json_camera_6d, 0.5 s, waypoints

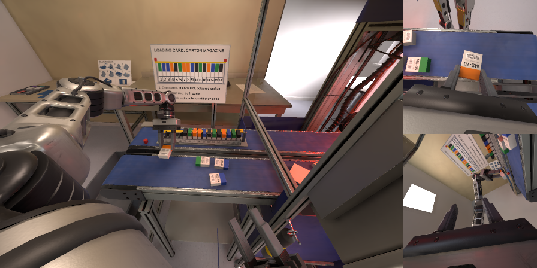R 90 183 283, -41 -74 53, -47 67 58, 57. L -150 56 587, 0 100 4, -97 -1 24, 43. Base. Head 36 38. Camera 1373, 0 -79 -61
{"right": {"position": [0.090, 0.183, 0.283], "rotation": [0.784, 0.015, 0.620, -0.468, 0.671, 0.575], "gripper": 0.057}, "left": {"position": [-0.150, 0.056, 0.587], "rotation": [-0.237, 0.039, -0.971, -0.971, -0.012, 0.237], "gripper": 0.043}, "base": [0.000, 0.000, 0.000], "head": [0.628, 0.662]}

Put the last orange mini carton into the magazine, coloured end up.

{"right": {"position": [0.090, 0.183, 0.284], "rotation": [0.784, 0.016, 0.620, -0.468, 0.671, 0.575], "gripper": 0.057}, "left": {"position": [-0.124, -0.042, 0.630], "rotation": [-0.802, 0.470, -0.368, -0.471, -0.119, 0.874], "gripper": 0.038}, "base": [0.000, 0.000, 0.000], "head": [0.626, 0.662]}
